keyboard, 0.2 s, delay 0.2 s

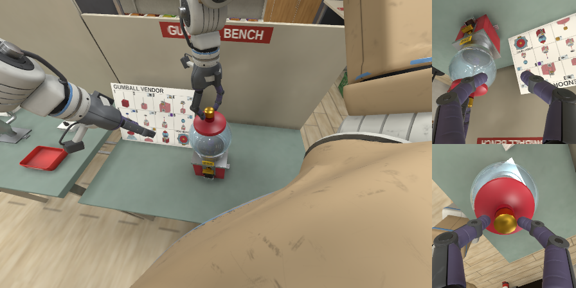R -21 305 343, 1 100 0, 69 -1 73, 38, tips 0 -27 146, 0 27 146. L -200 293 260, 25 87 42, -87 1 50, 47, tips 0 32 146, 0 -32 147. Base. Head -37 54. Camera 664, 0 81 58, 100 0 0

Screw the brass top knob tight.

R> q20
